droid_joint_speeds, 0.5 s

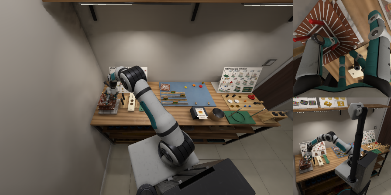R joints -18 54 74 21 42 114, 707 272 998, 10 28 -95, -34 -89 -30, 44, tips 0 -33 146, 90 -29 145, 17 23 146, -17 24 146, -89 -29 145. Torso joints 821. Base. Camera 15 162 1761, 58 -22 -79, -35 -94 0

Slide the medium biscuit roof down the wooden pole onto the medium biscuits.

[0.00, 0.00, 0.00, 0.00, 0.00, 0.00, 0.62, 0.000, -0.017, -0.001, 0.016, -0.005, -0.008, 0.012, 0.020, 0.001, -0.012, 0.020, 0.001, -0.016, -0.005, -0.008, 0.000, 0.000, 0.000, 0.000]
